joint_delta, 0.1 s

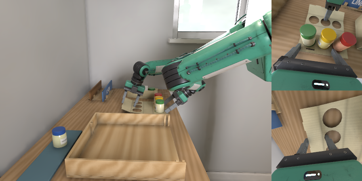R joints 53 31 -68 85 -133 73 126, 682 -157 26, 32 7 -94, -91 -24 -33, 60. L joints 60 -15 -110 82 21 -102 121, 473 -182 18, 73 19 -66, 25 -97 0, 110. Torso joints 741. Base. Camera 353 816 390, 27 -92 -27, -96 -29 1

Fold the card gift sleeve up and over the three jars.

R466533506563418436553494 L495502500490509511493500 T499 B500500500
